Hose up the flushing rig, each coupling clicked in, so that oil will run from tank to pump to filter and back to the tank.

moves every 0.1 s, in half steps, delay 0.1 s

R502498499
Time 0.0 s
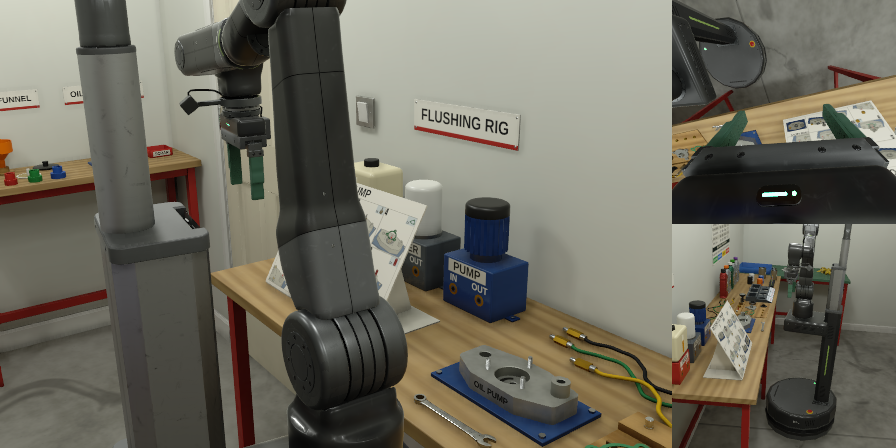C517 R460572542500600500457500591110e490489457

B499503500
B498512500
B496524500
R499502503 B494535500
B492545500
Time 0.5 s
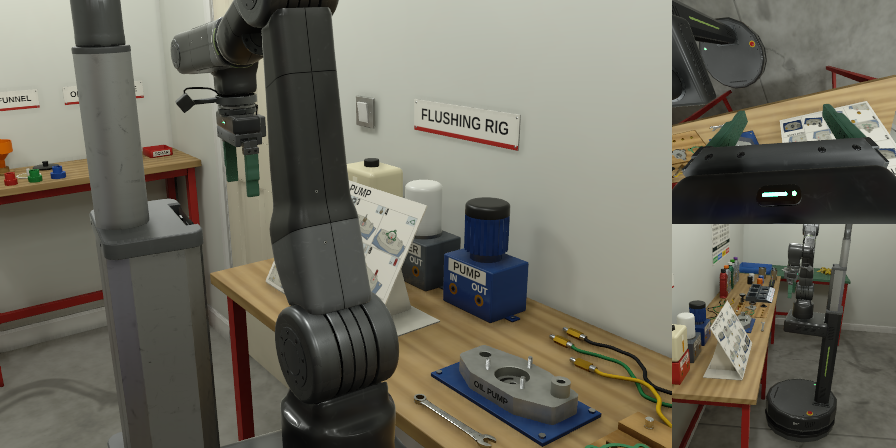C517 R457572547500600500458500591110e488489462

B491554500
B490560500
B489564500
B488565500
B489565500
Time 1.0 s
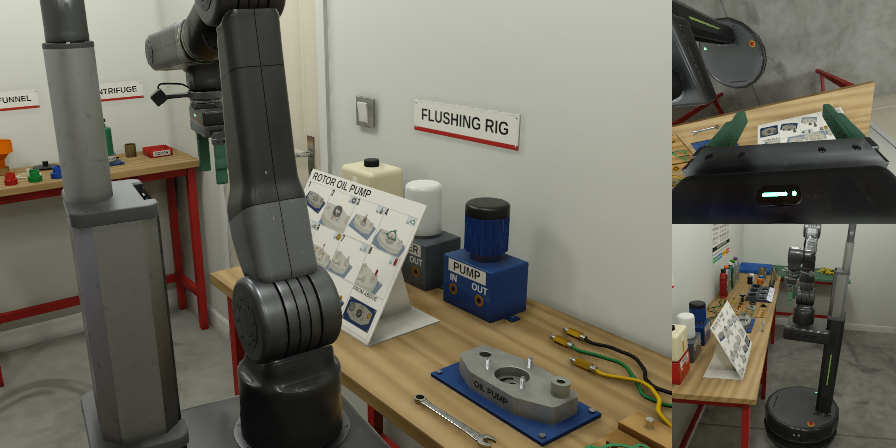C517 R439572573500600500458500591110e471489485

B489562500
B490557500
B491550500
B493541500
B495531500
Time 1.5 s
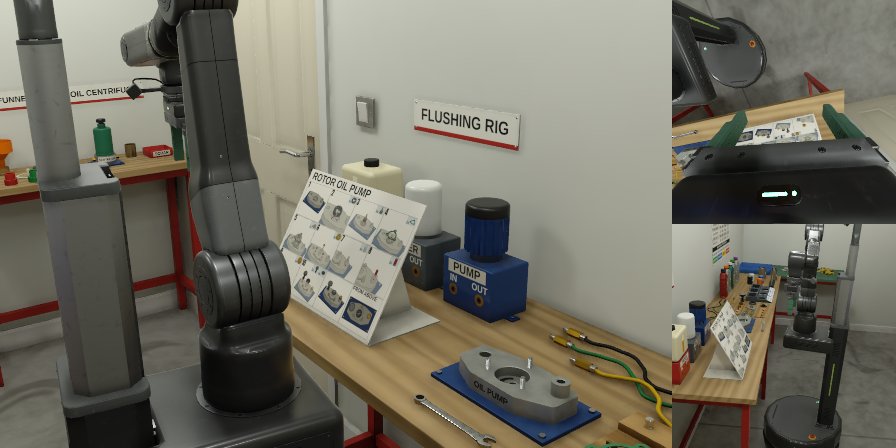C517 R421572598500600500458500591110e453489511

B497520500
hold
hold
hold
hold
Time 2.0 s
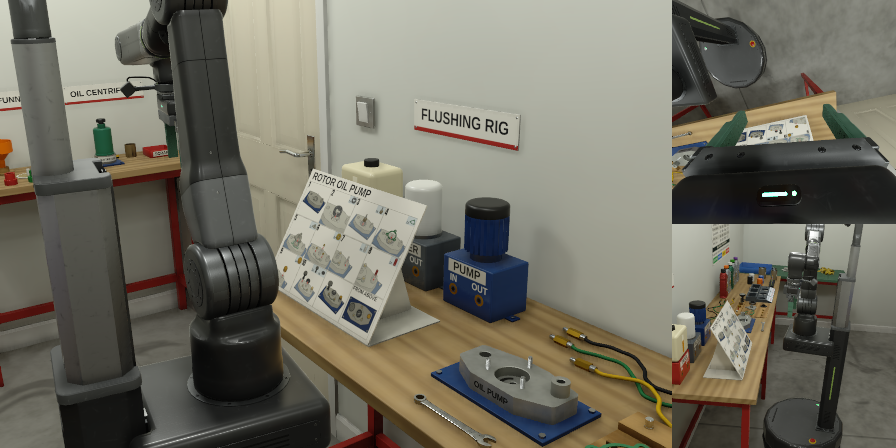C517 R417572603500600500458500591110e447489519

hold
hold
hold
hold
R536504506506486504460
R567510514510472509460
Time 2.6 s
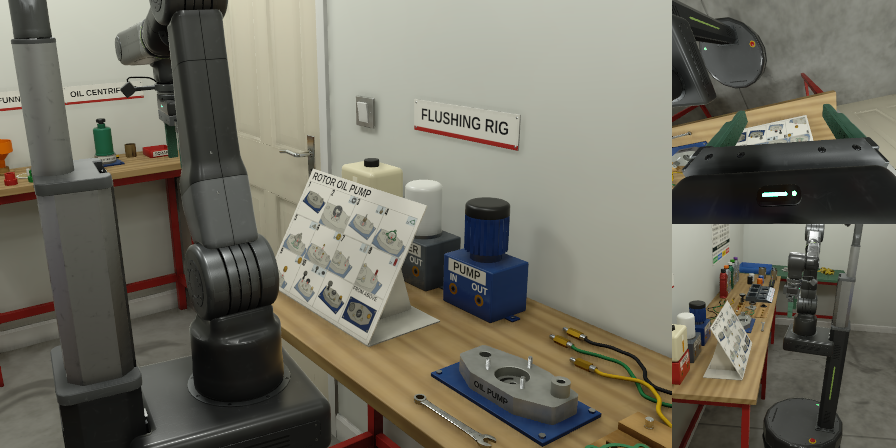C517 R417572604500600500458500591110e447489519

R583512516513464510460
R581512515513464510460
R579512515513466510463
R579512515513466510500
R581512515513464510500
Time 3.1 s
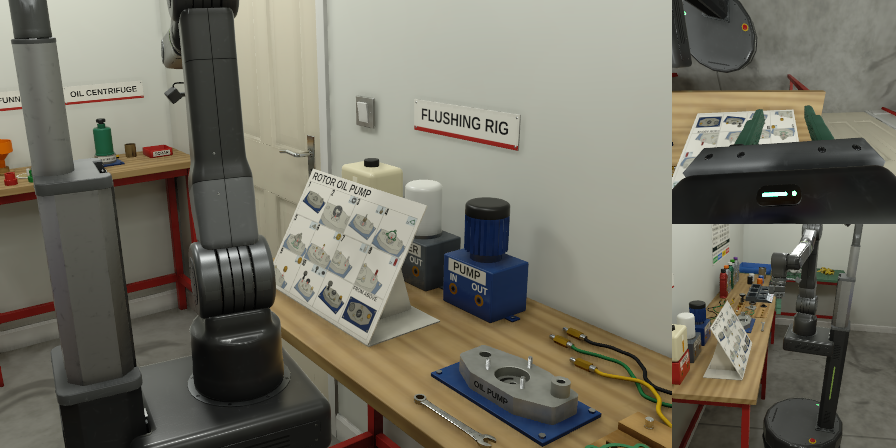C517 R436576608490599509434486574049e454488515

R580512513513464510500
R578512514513464510500
R578512514513464510500
R578510514515464509500
R578510514515466509500
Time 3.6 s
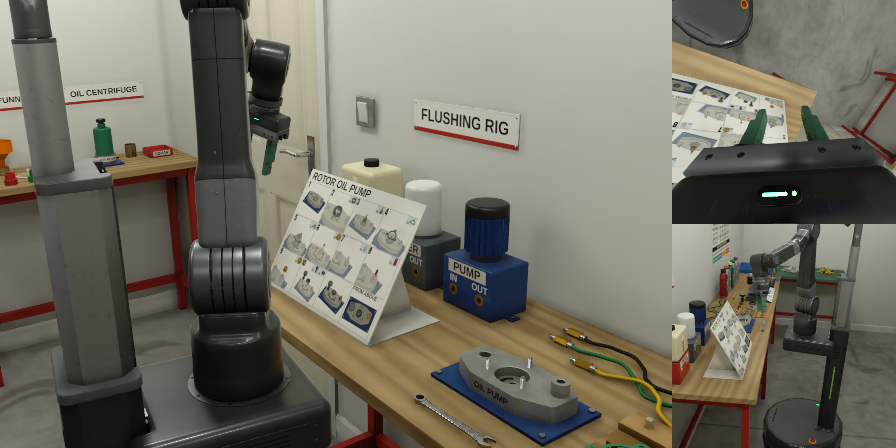C517 R457579612476596515416472546049e458488518

R577512512513466510500
R578512514513464510500
R580512513513464510500
R579510511513464510500
R577510512513464510500
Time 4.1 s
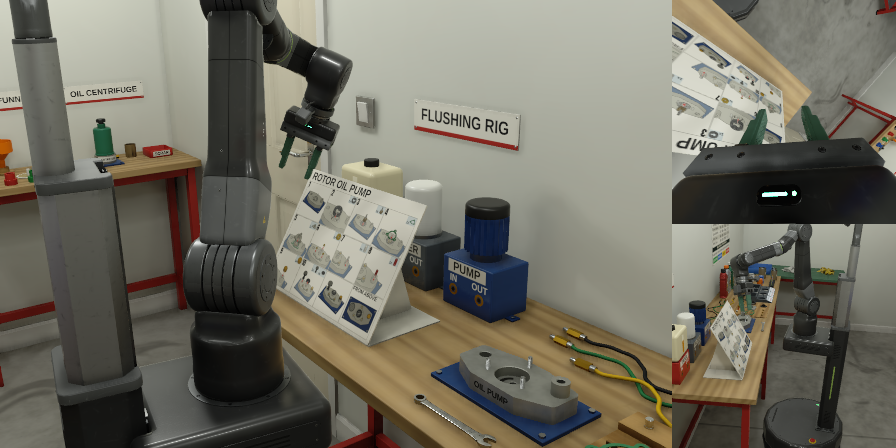C517 R478582616462591517409460513049e466491528

R577510512515466509500
R577512510513466510500
R576512508513464510500
R577512510513464510500
R578510509513466510500
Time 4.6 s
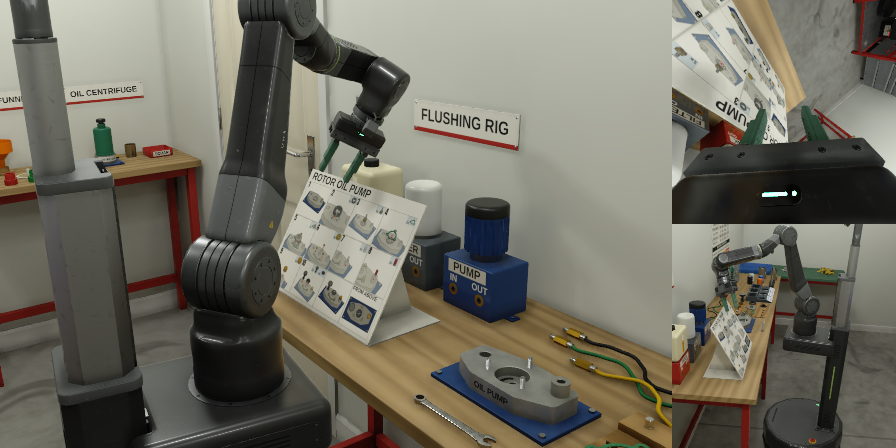C517 R498585620449585513415452479049e479497542

R578510509513466510500
R571510508512468508500
R544506505509480505500
hold
hold
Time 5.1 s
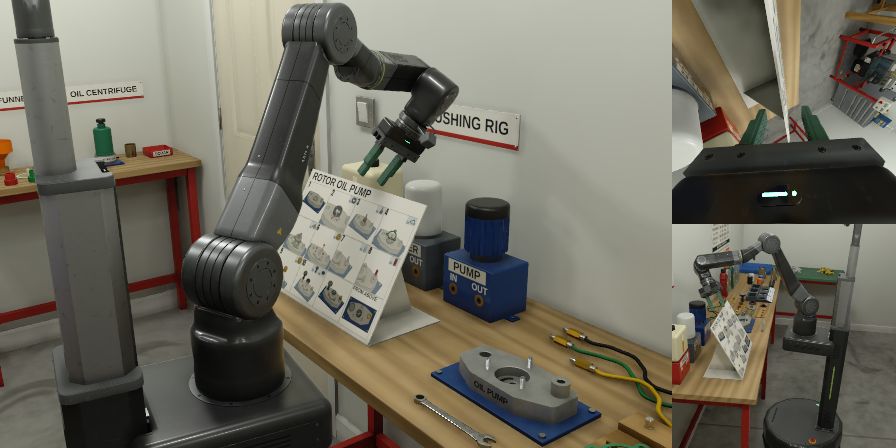C517 R517588623440579506429449452049e494508554

hold
hold
R501500497
R500498496
hold
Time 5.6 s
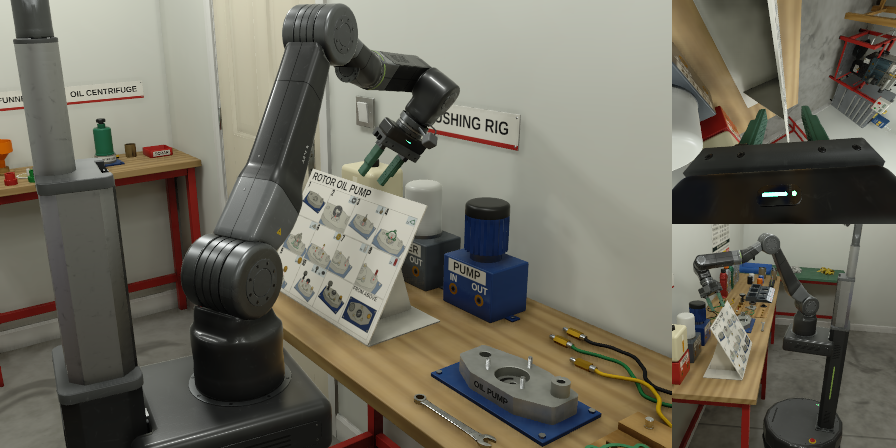C517 R517588623440580506429450451049e494508554

hold
hold
R475530498500498500500
R454558500
R454558500
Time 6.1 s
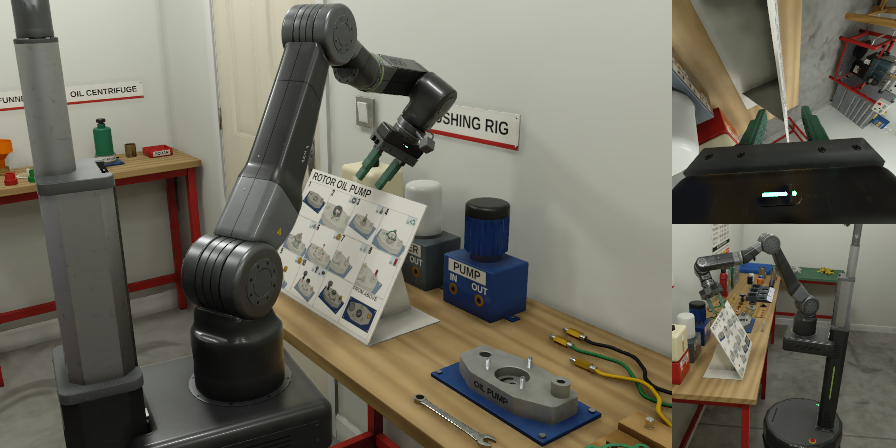C517 R514593623440579506429450451049e493508554

R471538500
R486518498
R495504498
hold
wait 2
R498498496
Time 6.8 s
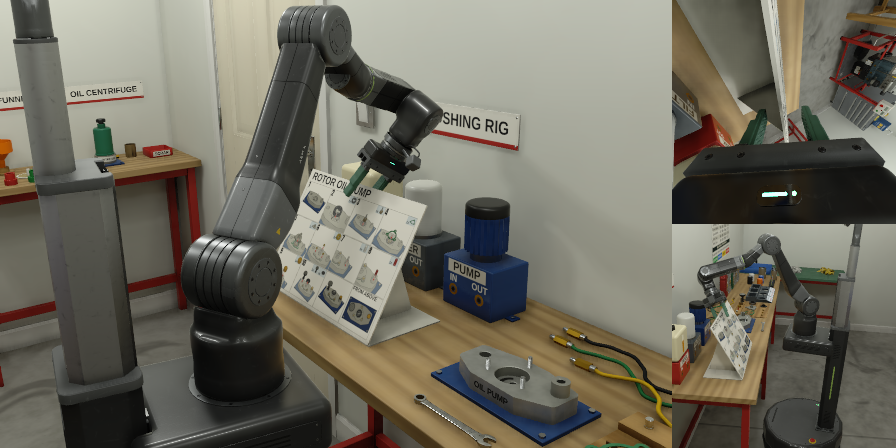C517 R509600623440580506429450451049e492509556

R498496495
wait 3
R499498498500500500460
R498498496500500500460
R498498496500500500460
hold
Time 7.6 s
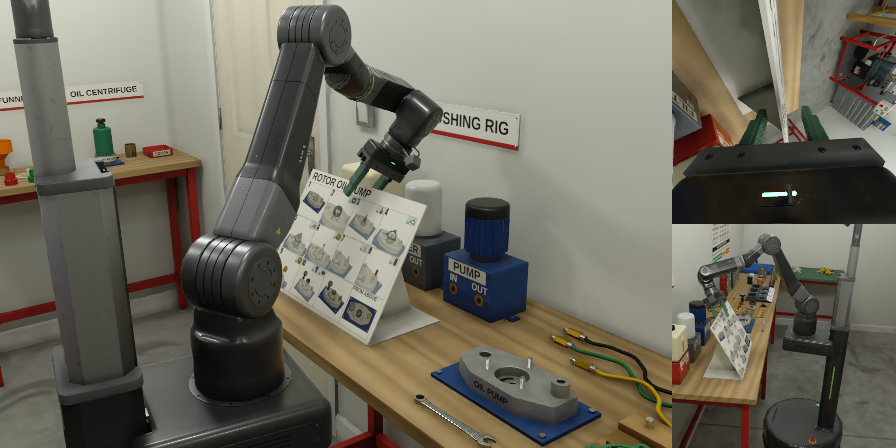C517 R508600623440580505429449451049e491508556

hold
R499498498502500499466
hold
R498498496
hold
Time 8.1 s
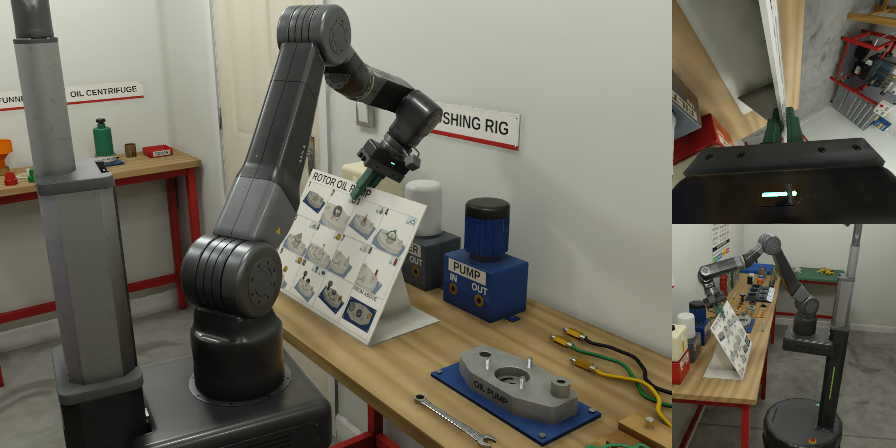C517 R508600623440580506429450451002e491508556

hold
R493494499500502500500
R473478512500508500500
R448460530500514500500
R427460543501518502500
R416472548499522503500
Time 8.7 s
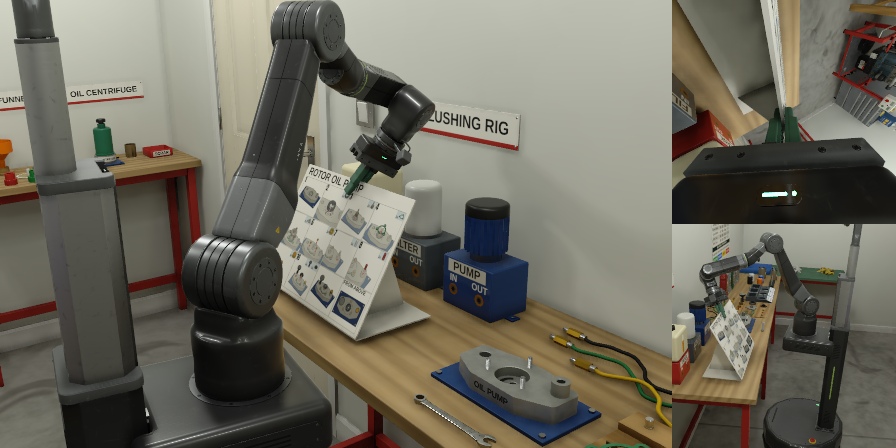C517 R503596627441580509426451455003e487506554

R412486552499524503500
R410492553498524501500
R412496552500524500500
R411498550500524500500
R411498550501524502500
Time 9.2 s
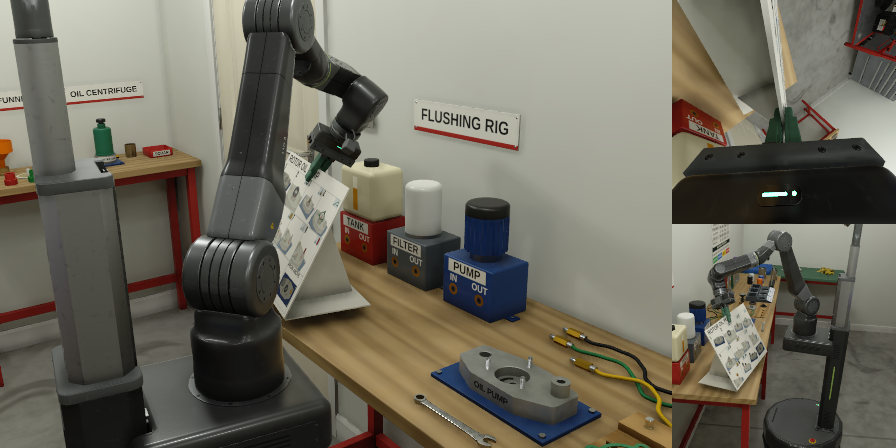C517 R480593641444580522418450472003e476502553

R411498550499522503500
R411502550499522503500
R413506550500522500500
R420510546500522500500
R428516540499520503500
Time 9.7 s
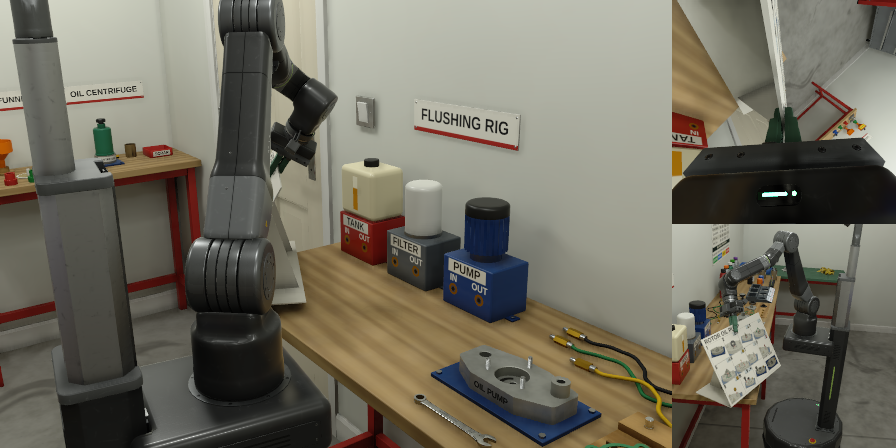C517 R456594655450580534414450491003e464502555

R446522531499514503500
R462524519500510500500
R482514508
hold
hold
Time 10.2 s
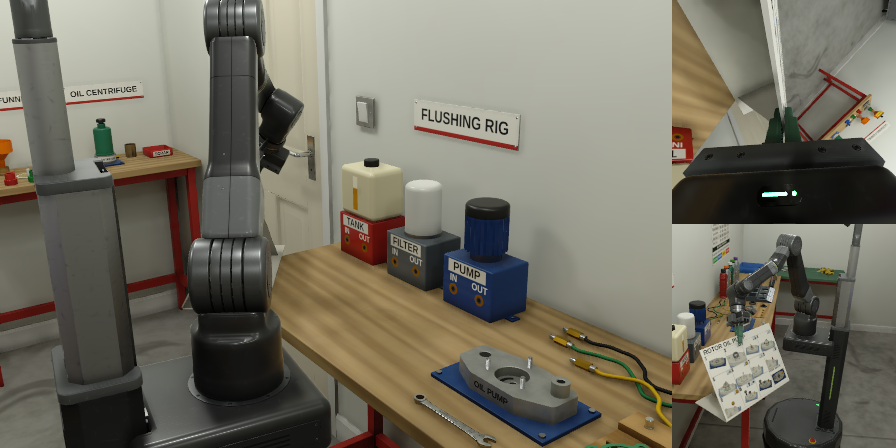C517 R443599663455580540413450502003e458505559

R501498497501500502500
hold
R501498497500500500536
R501498497
hold
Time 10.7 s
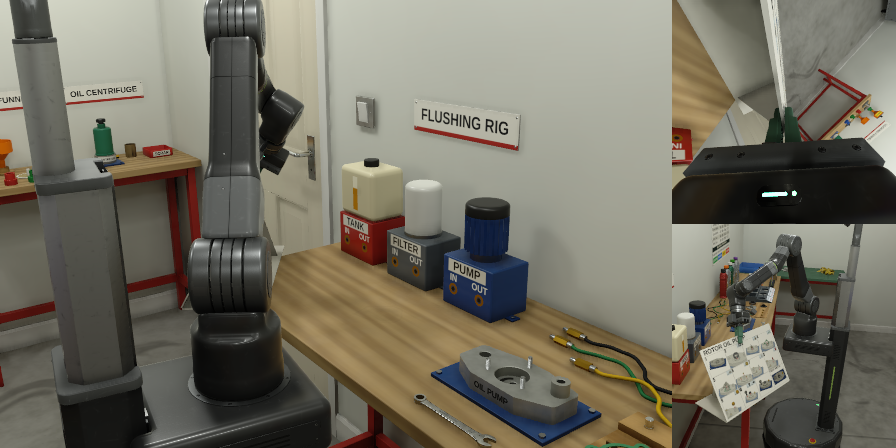C517 R443600663455580540413450502003e458505559

hold
hold
hold
R504494494
R523466479
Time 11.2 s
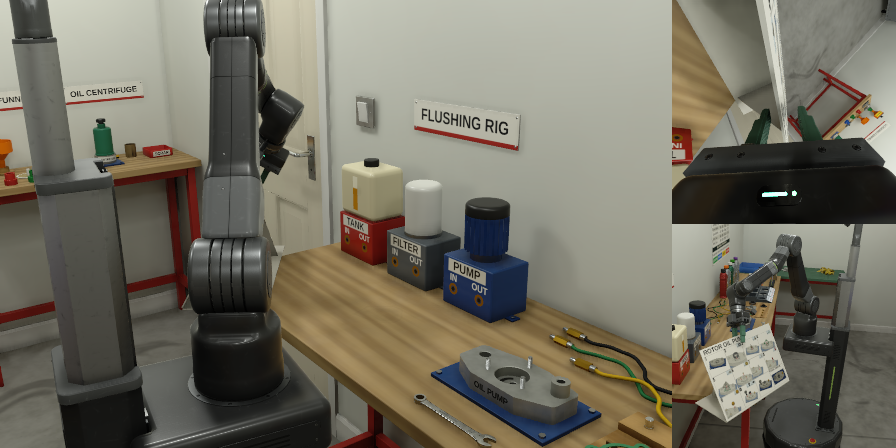C517 R443600663455580540413450502039e458505559

R545438458
R563432444500498500500
R571450438499494498500
R577478436498492495500
R579500432499492492500
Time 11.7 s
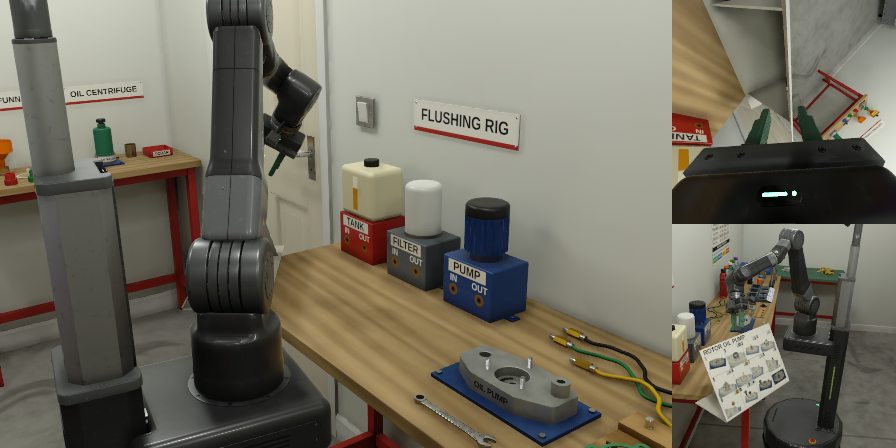C517 R455588653455580539413451500039e463498548

R580516430499492492500
R581524431499490492500
R582528433499490492500
R582530433499490492500
R581528431499490492500
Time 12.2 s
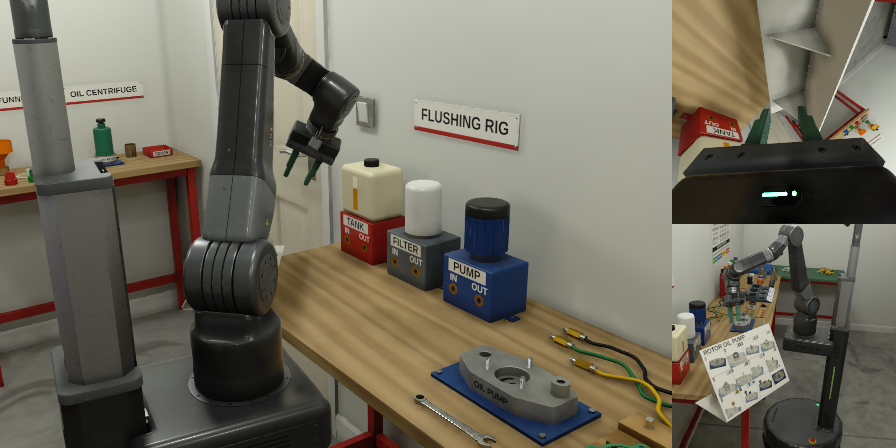C517 R477592635457583535410457493039e469495540

R581528431499492492500
R581528431499492492500
R580530434500490491500
R581530431500490491500
R581528431499490492500
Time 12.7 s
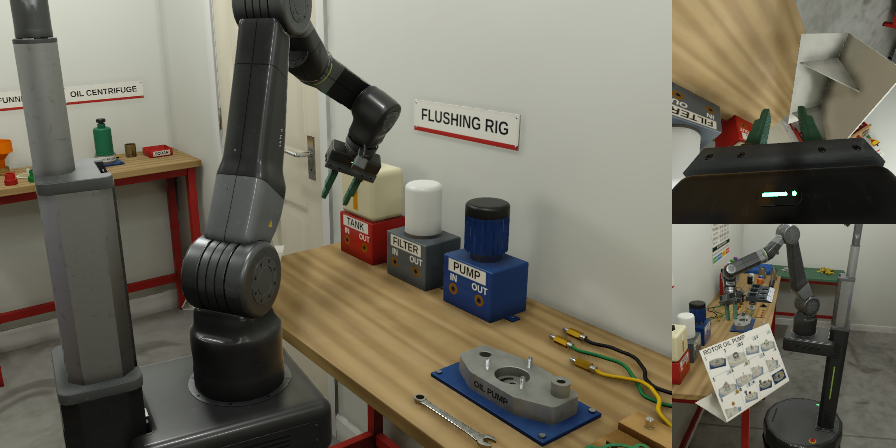C517 R499600618461586531408463486039e477495537

R579528432499490494500
R580530434501492493500
R582528433500492491500
R582528433500490491500
R580528434500490491500
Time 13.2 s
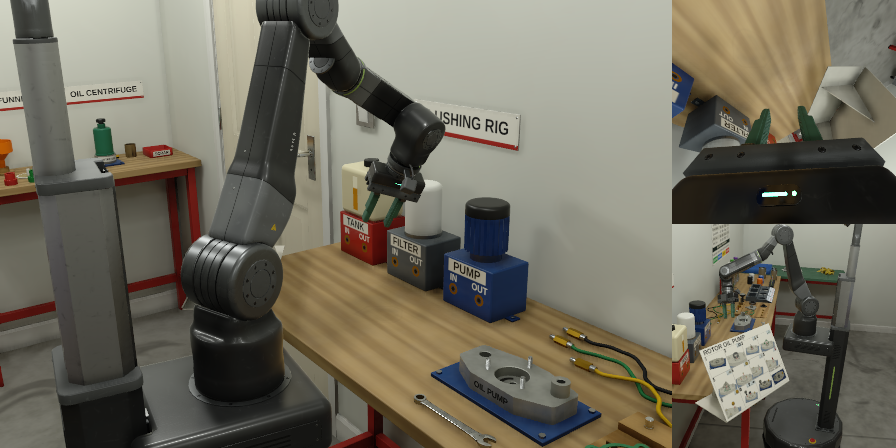C517 R521607600464589528407469478039e487497535

R580528434500490491500
R580528434500492491500
R580528434502492490500
R580528434503490492500
R579528432501490493500
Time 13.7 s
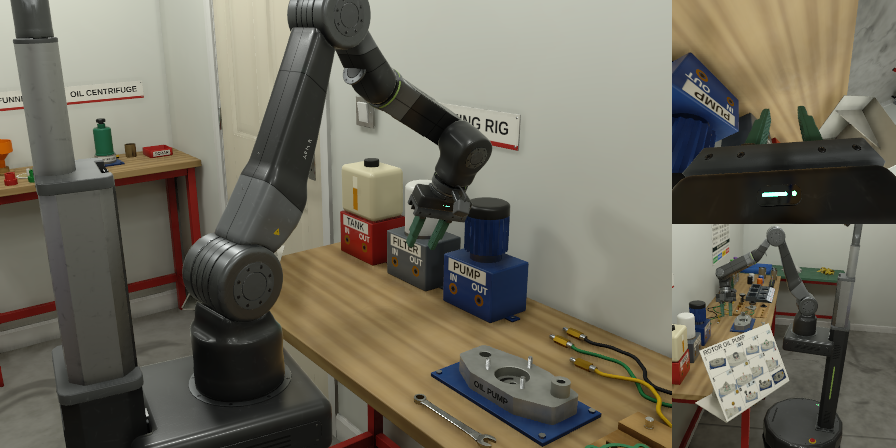C517 R543615583468591527408477469039e499500534

R579530432501490493500
R578528435502492490500
R578528435502492490500
R578528435503490492500
R581528436503490492500
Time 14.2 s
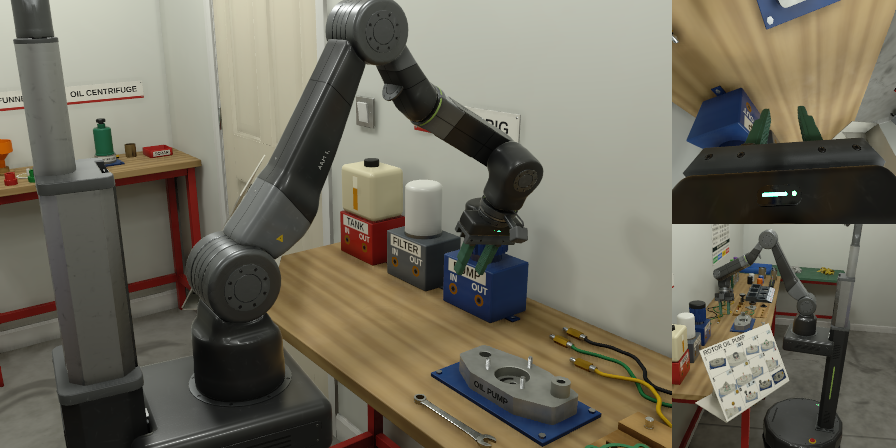C517 R564623566472592526409484461039e514507530

R581528436503490492500
R578528435501492493500
R578528435503492492500
R581528436503490492500
R581528436503490492500
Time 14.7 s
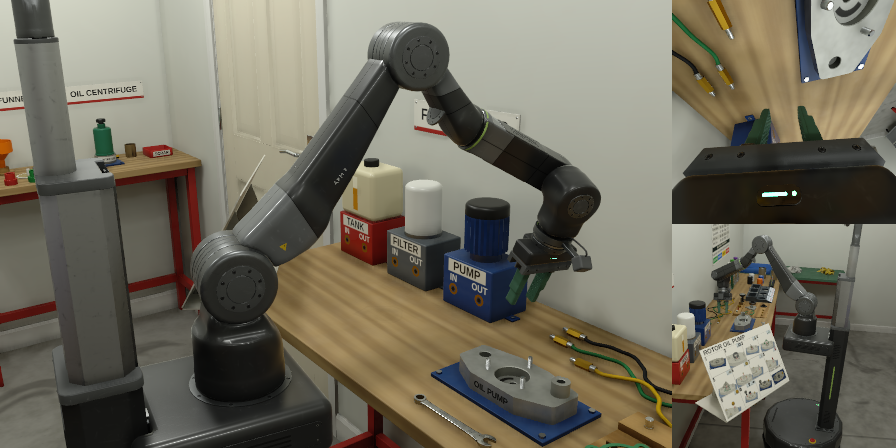C517 R586631549475593526413490452039e529516524

R579532437503492492500
R577534437503492492500
R576540440503490492500
R570542445503492492500
R542528466502496495500
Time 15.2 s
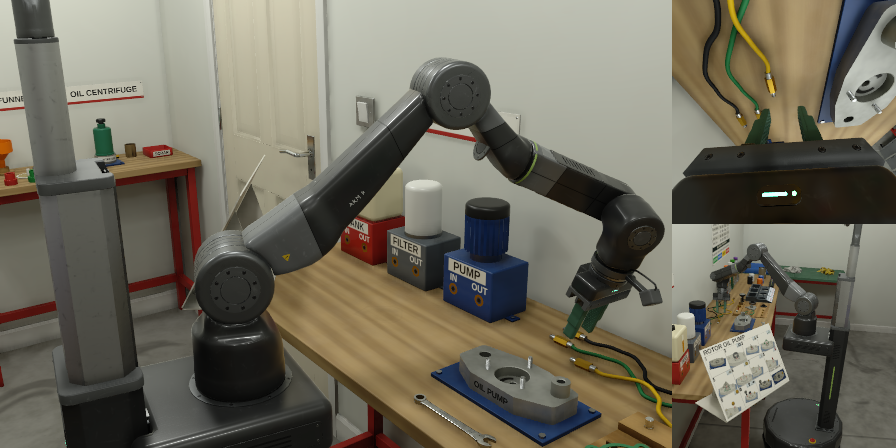C517 R608640532479594527417497445039e544531516

R512508488501498497500
hold
hold
hold
hold
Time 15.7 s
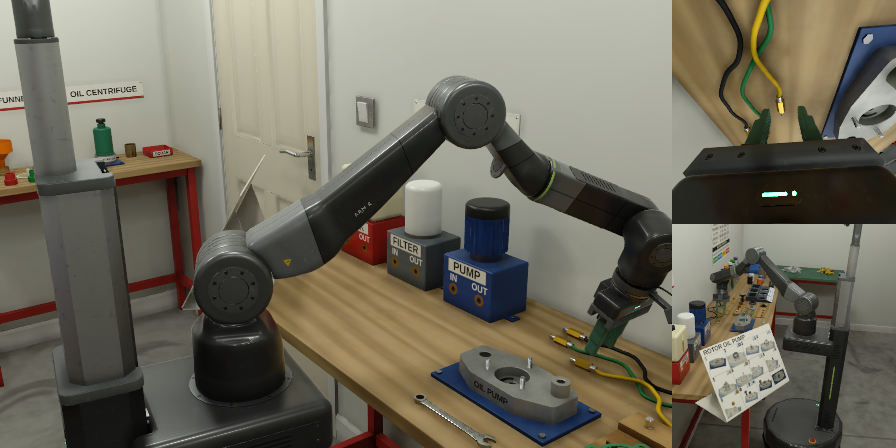C517 R614644527480594528418500443039e548536514

R497498503
R496498506
hold
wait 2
R492536517500498500500
R489568533500494500500
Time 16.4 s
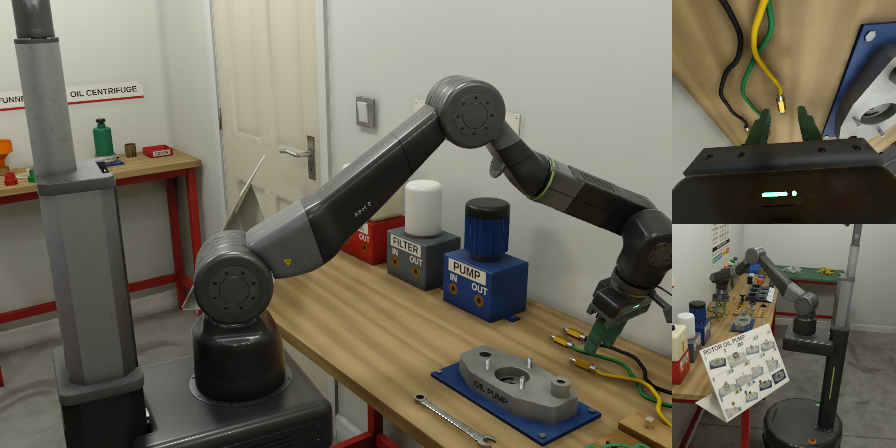C517 R613644528480594528418500443039e548536514

R488568532
R492540517
R493518505
hold
hold
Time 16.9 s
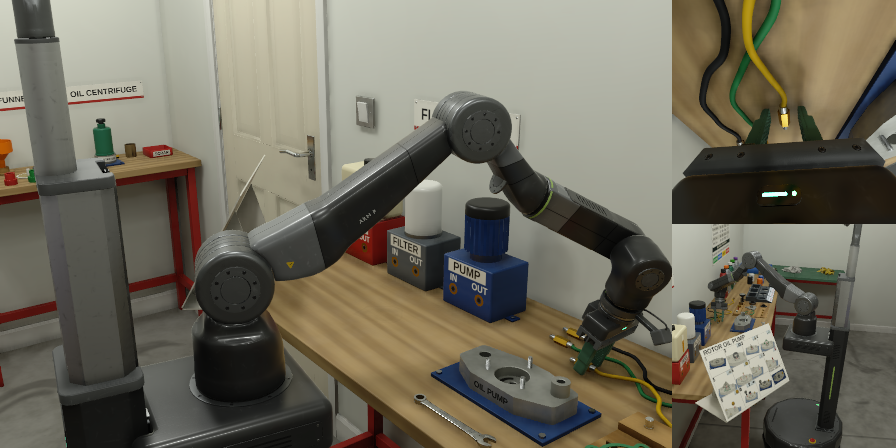C517 R611657534479594527420500440039e551542518

hold
R497498499500500500461
hold
hold
hold
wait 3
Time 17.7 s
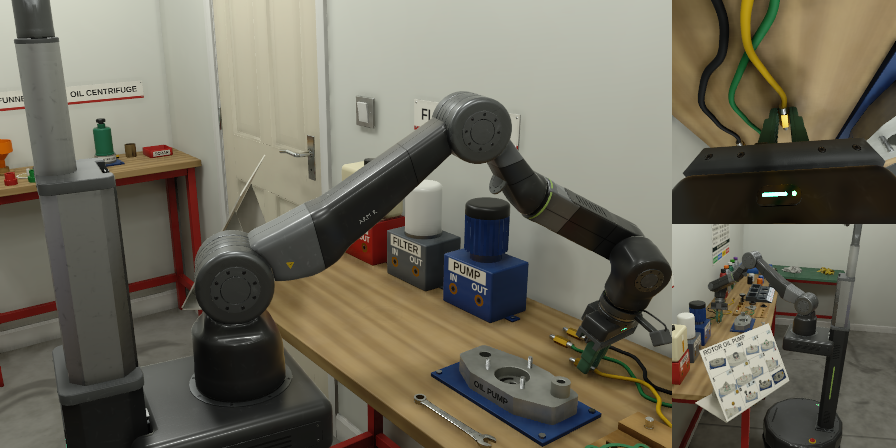C517 R611657534479594527420500441015e551542518

hold
R482484514500504500500
R453462536498512501500
R426448555499520503500
R412452558497522503500
R409462556497522503500
R407470556498522505500
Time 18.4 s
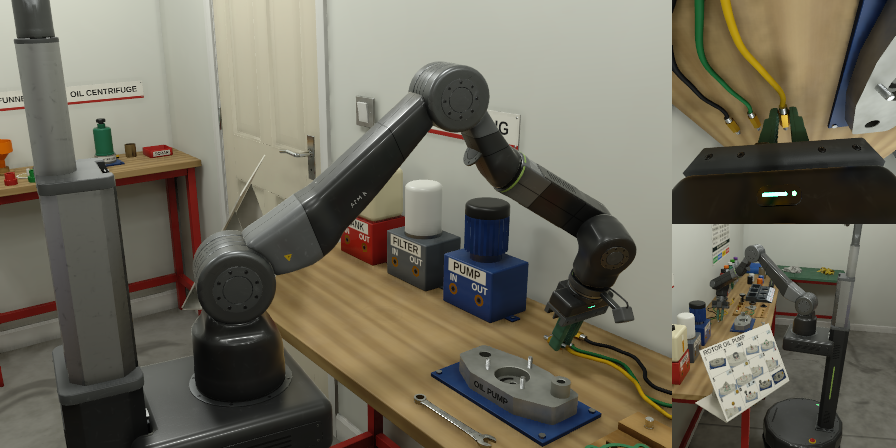C517 R598649543482594529413498451015e541529523

R405474557500522504500
R404476555498522505500
R405476557498522505500
R405476557500522504500
R406478559500522504500
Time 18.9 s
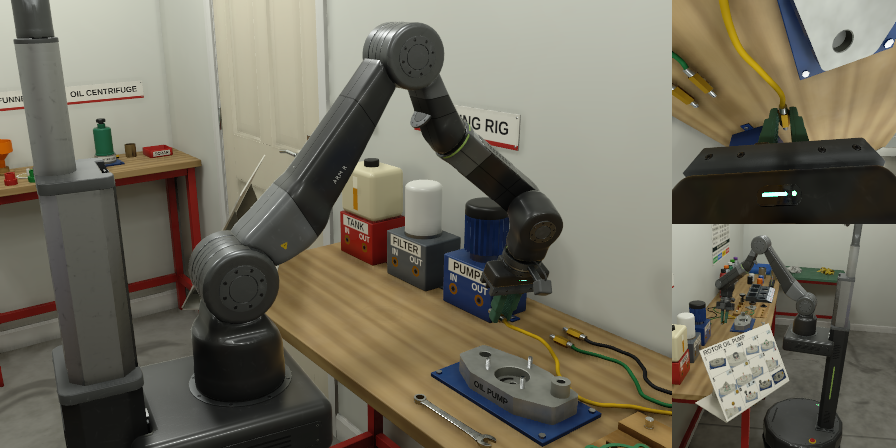C517 R573642558484594531405494470015e525514530

R406482559500522504500
R407486561500524504500
R407490563500524504500
R408492565500524504500
R410496564500524504500
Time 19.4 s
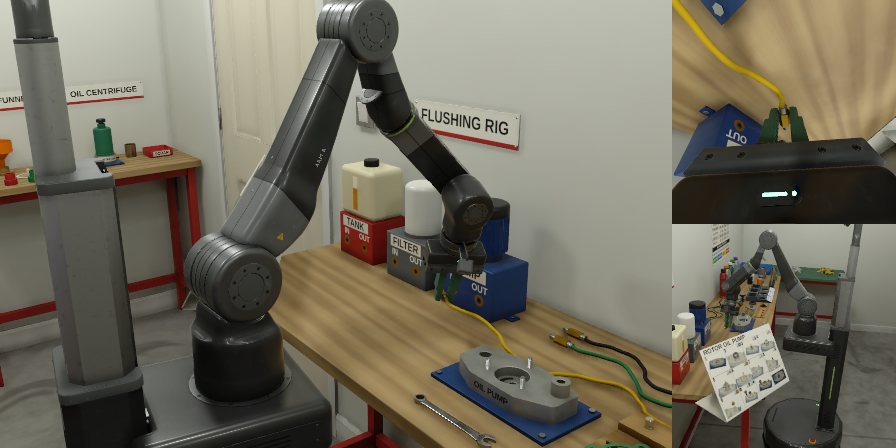C517 R549638574488594533401490491015e507505536

R410498564501524506500
R411498566501524506500
R412498569500524504500
R416496572502524504500
R420496577502524505500
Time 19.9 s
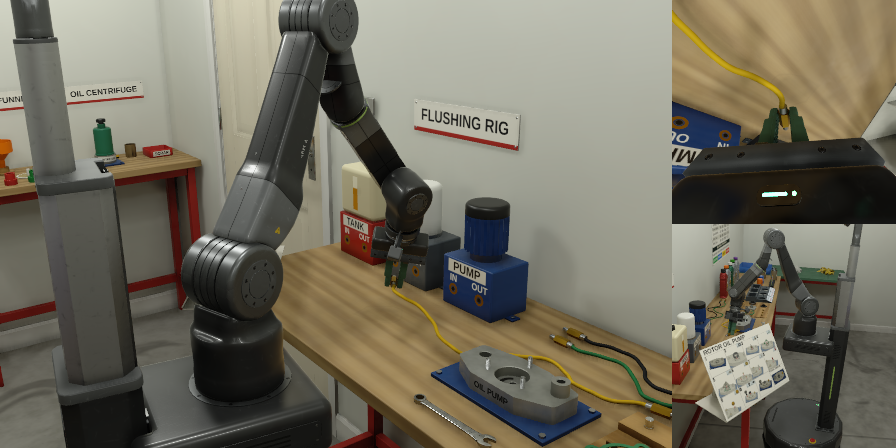C517 R525638592491593535402486513015e492502544

R427498582502526505500
R434500588502526505500
R440502592502526505500
R448504595502526505500
R457506600504526505500
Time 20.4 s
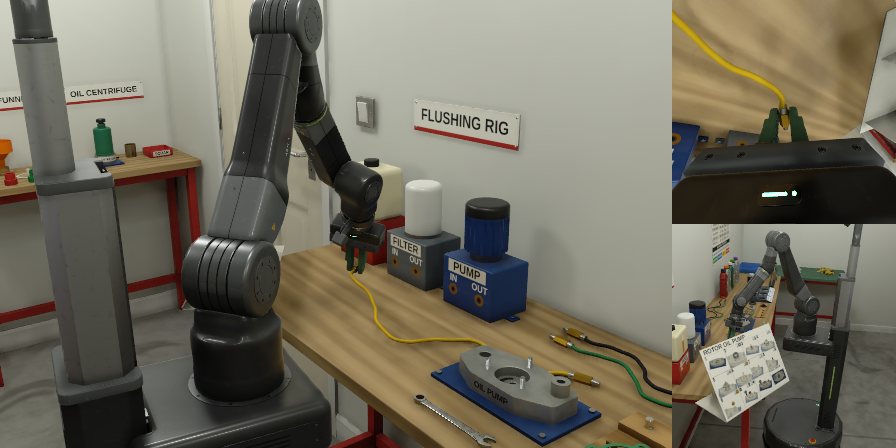C517 R506638615496593538408482535015e479504555

R465506603503526503500
R474506605503524503500
R480508607504524505500
R481508607504526505500
R481508607503526503500
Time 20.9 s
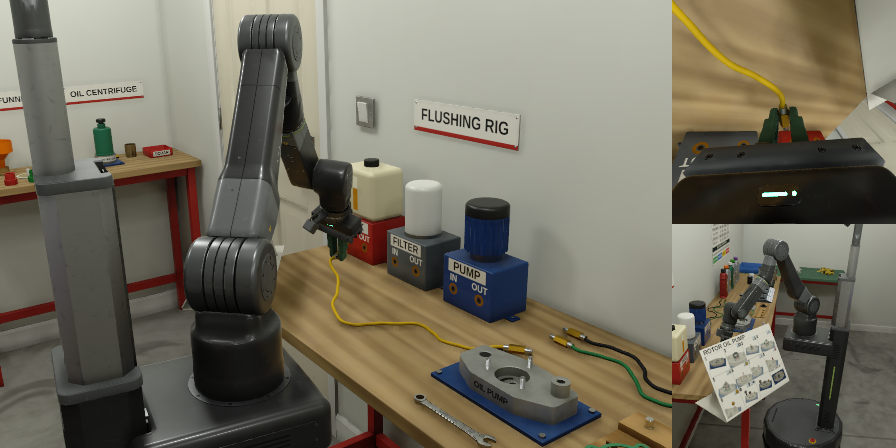C517 R497640644501592540419478554015e471513569

R481508607503524503500
R484510608503526503500
R486514607505528502500
R490520601505528502500
R496524589503530503500
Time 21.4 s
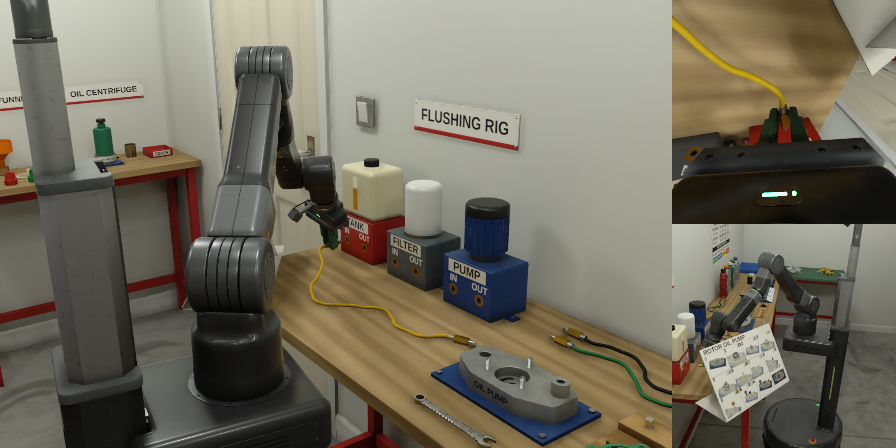C517 R492644676510591541437474573015e465532587

R500520564503524501500
R501508528502512499500
R501498502
hold
hold
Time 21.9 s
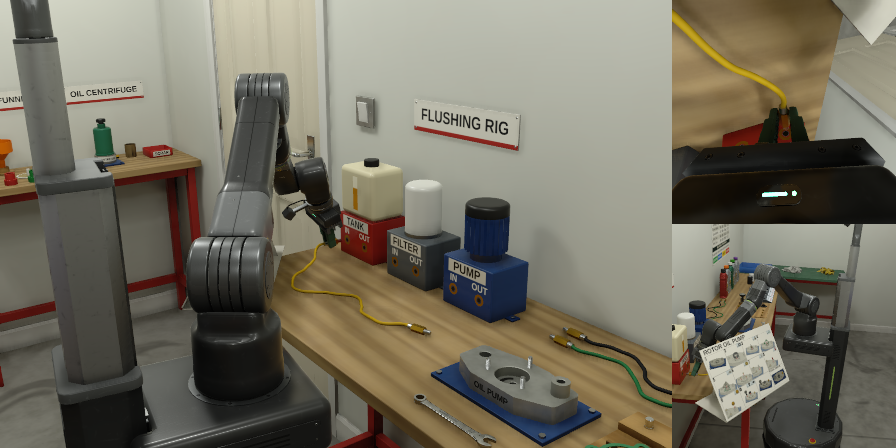C517 R492648687515590540447473580015e464539592

hold
hold
R502498495
hold
hold
hold
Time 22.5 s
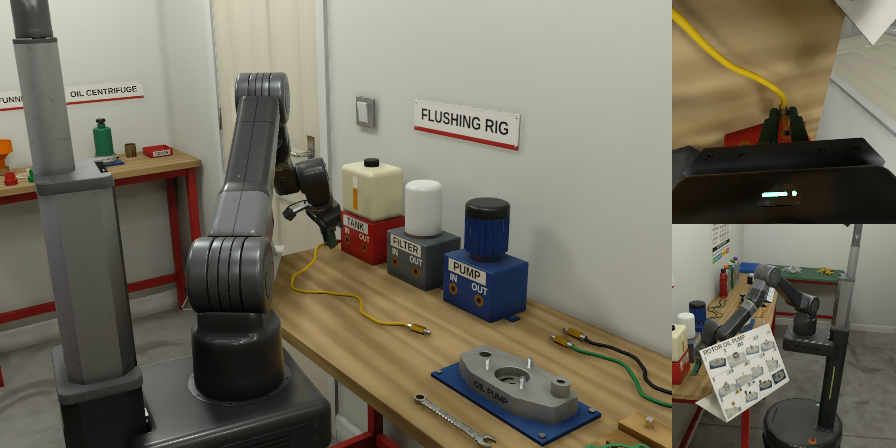C517 R492648686515590540447473580015e464539592

R507500506502502499500
R515502513
R519502513
R518498512
R516496511502500499500
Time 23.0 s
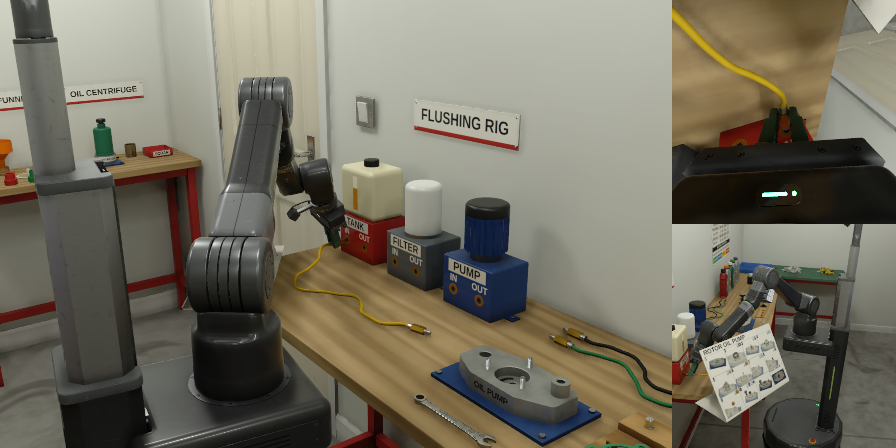C517 R495649689515590541448472581015e465541593

R517498510503502497500
R520498511
R524498515503502497500
R528498518
R531498521505500496500
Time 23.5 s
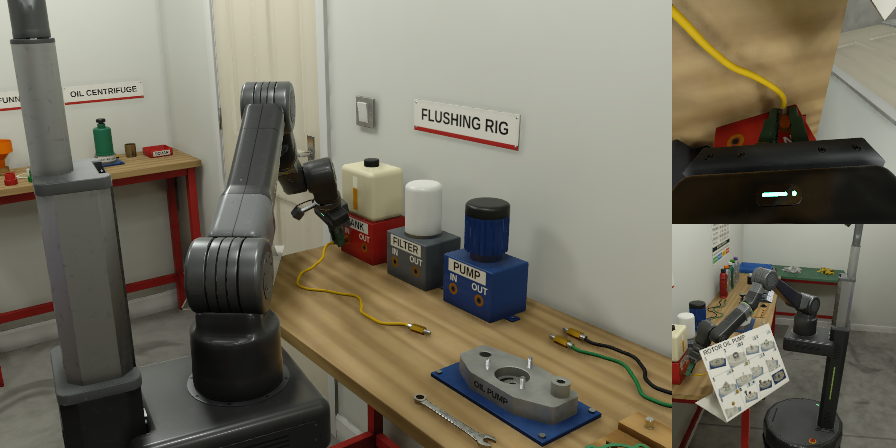C517 R498649691516590540448473581015e467544594

R531498521507500495500
hold
hold
hold
R508496503502500499500
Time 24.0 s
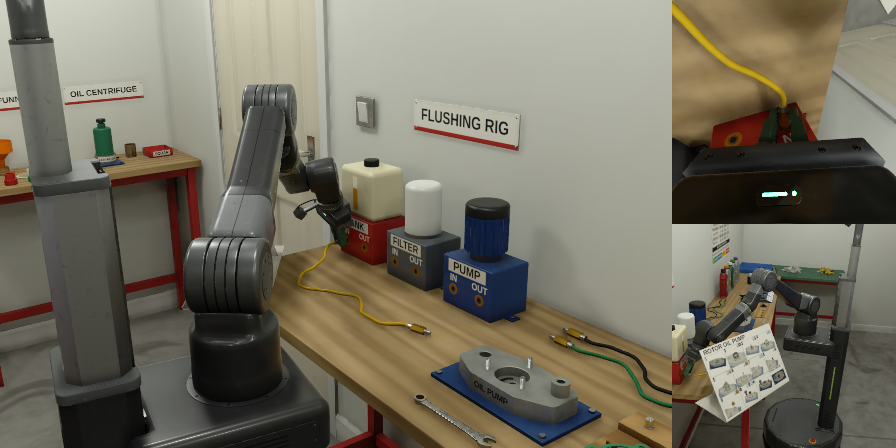C517 R499649692516590541448473581015e468545595

R496496495502498504500
R493496494501498502500
hold
hold
R498498495500500500523
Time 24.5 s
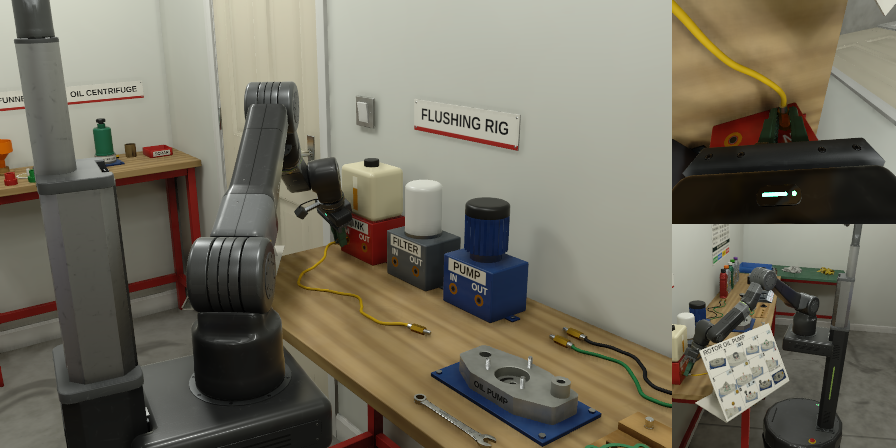C517 R499649692514590541447472580015e468544594

hold
hold
hold
R496496495
hold
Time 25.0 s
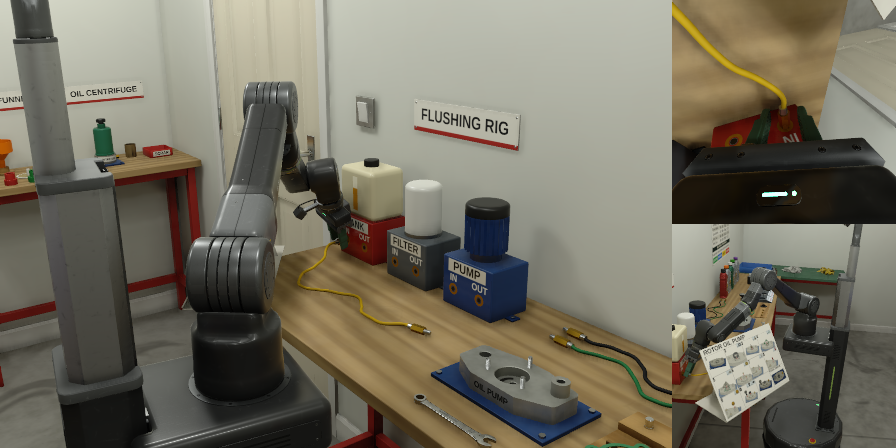C517 R498649691514590541447472580038e467544594

R500492491498502501500
R503468462497508499500
R508442429497516499500
R517444405497524497500
R529466393494532496500
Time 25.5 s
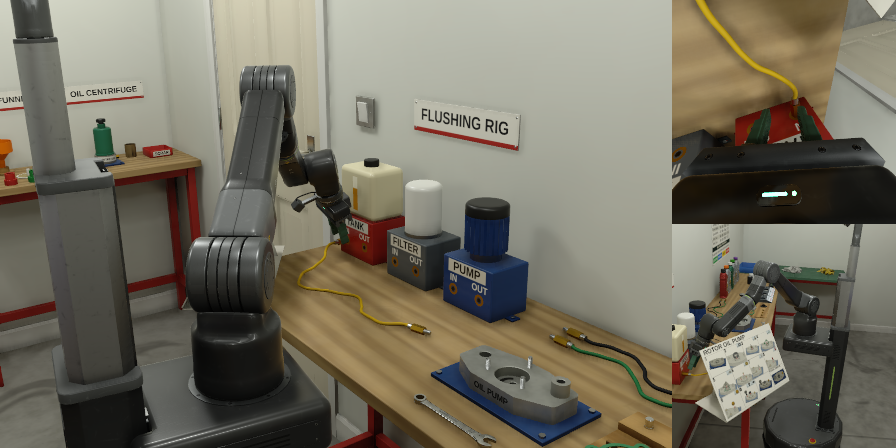C517 R499641681518591538454473585038e467535589

R535484391492536497500
R537492392491538500500
R539496391491538500500
R539498391490538498500
R537498390490538498500
